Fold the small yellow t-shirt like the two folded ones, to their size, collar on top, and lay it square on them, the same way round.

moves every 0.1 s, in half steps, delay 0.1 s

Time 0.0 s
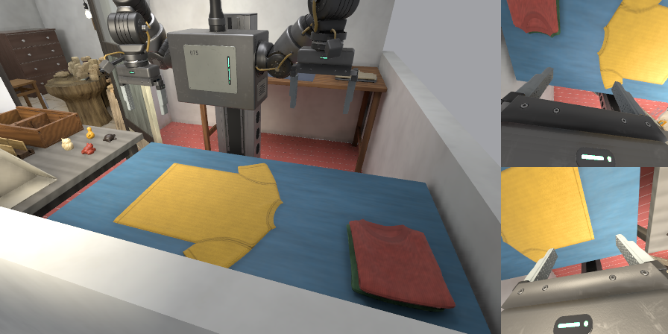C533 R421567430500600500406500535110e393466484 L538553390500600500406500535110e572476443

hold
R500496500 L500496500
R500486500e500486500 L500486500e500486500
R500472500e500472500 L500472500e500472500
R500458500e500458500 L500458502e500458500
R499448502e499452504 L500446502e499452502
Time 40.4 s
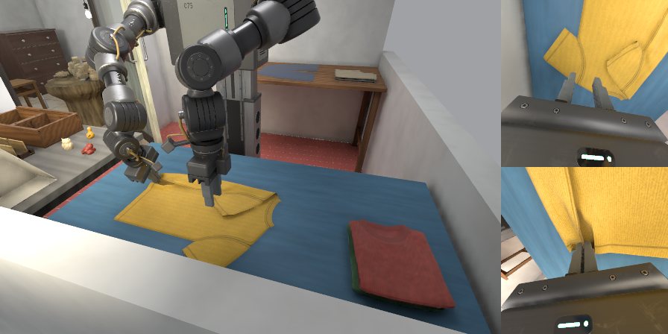C533 R417627426513589543473545415002e395528446 L476598363500600500530500595032e519503398

R501490506504500499510
R502488501
R502488500502500500518
R500492500
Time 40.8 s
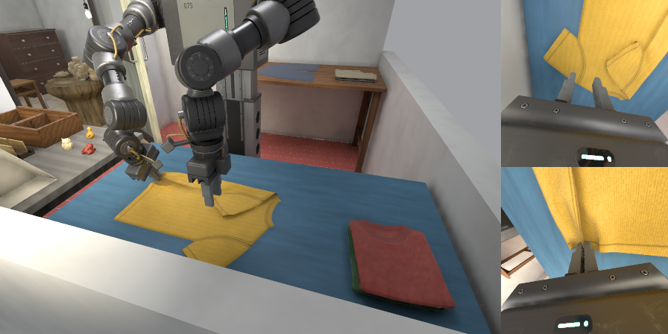C533 R417626427514588544473547416009e394527446 L475598363500600500530500595032e519503398

R498492500
R498494499
R499492496
R498486492492500502500
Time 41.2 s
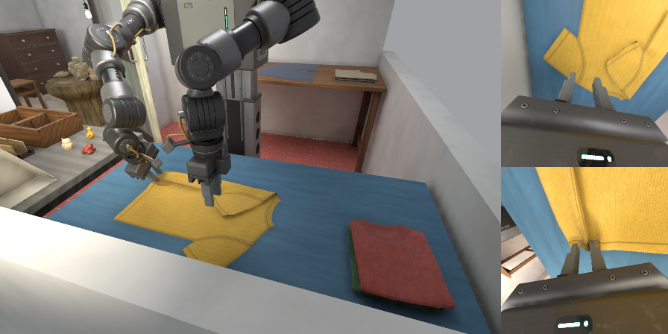C533 R417624427514588545473547416020e393526446 L475598363500600500530500595032e519503398

R497476486485500506506
R492462477475500508500
R490450467469500510500
R487436456466500510500
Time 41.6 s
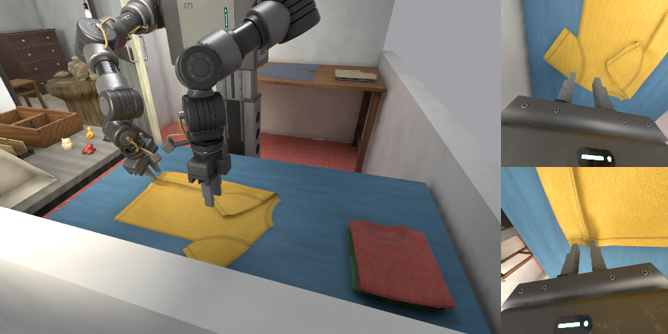C533 R417621424511592537472539412021e387521446 L476598363500600500530500595032e519503398

R484430444464500511500
R481430429464500511500
R476434419466500510500
R476450417473500509500
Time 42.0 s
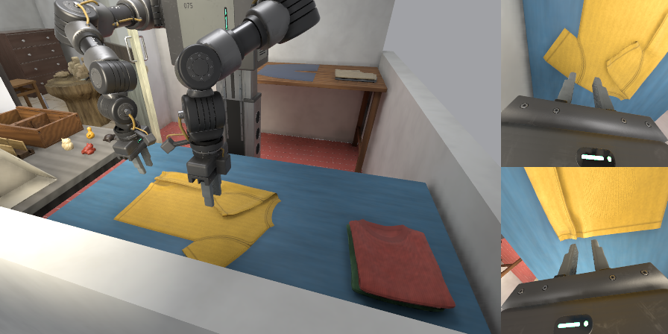C533 R414608414504599515470515406026e378509447 L476598363500600500530500595032e519503398

R477462423479500507500
R486482450
hold
hold
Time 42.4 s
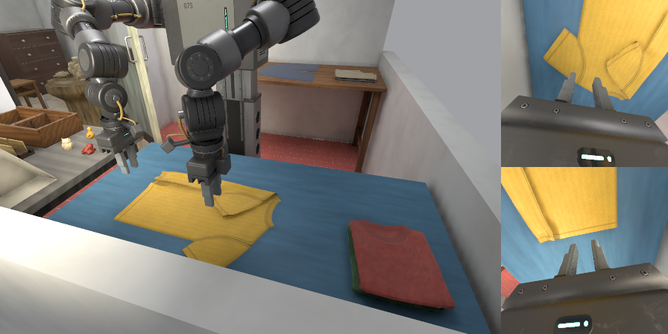C533 R410600400500600500469500405026e380503447 L475598363500600500530500595032e519503398

R499500502
hold
hold
B501500500
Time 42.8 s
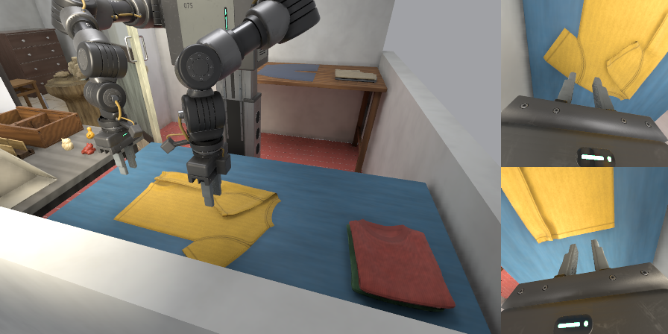C533 R409600400500600500469500405026e380503447 L475598363500600500530500595032e519503398

B509500500
B522500500
B533500500
B533500500
